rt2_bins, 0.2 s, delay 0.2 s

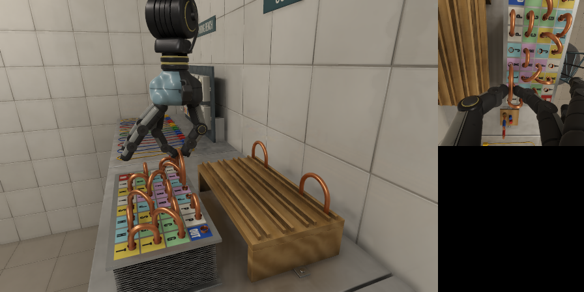R 602 -74 189, -3 0 -100, -100 1 3, 6, tips 0 -17 176, 30 116 164, 0 13 178, -30 116 164. Camera 512 -628 382, 31 89 -32, 94 -33 -2

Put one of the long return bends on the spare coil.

0 128 128 123 128 126 128 255 128 128 128 128 128 128 128 128 128 128 128 128
